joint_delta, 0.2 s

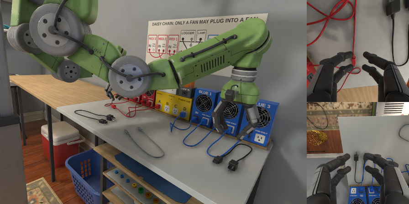R joints 44 -24 74 69 120 152 -16, 369 -455 153, 9 0 -100, 0 100 0, 36, tips 18 -26 146, 18 26 147, -18 26 147, -18 -26 146. L joints 4 -9 46 76 117 146 105, 480 240 82, 1 7 -100, -98 18 0, 22, tips 18 20 146, 18 -19 145, -18 -18 145, -18 19 145. Torso joints 755. Base. Camera -153 -579 344, 74 62 -26, 65 -75 9

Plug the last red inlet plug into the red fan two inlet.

R499501499499500500501501t500499500i500500500m500500500r500500500 L521554432486550436541501t500503501i500496502m500496502r500504502 B500500500
